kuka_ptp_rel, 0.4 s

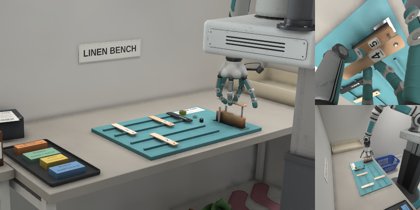R joints 47 58 101 1 21 -125, 401 -370 107, 0 0 -100, 22 97 0, 23, tips 0 -20 146, 89 -29 145, 12 15 146, -11 16 146, -90 -29 145. Torso joints 860. Camera -512 1264 596, 59 -77 -27, -79 -61 3

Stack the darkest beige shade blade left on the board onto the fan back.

PTP_REL {A1 -0.04, A2 6.19, A3 -4.01, A4 0.04, A5 -2.10, A6 0.50}
GRIP(8.0)
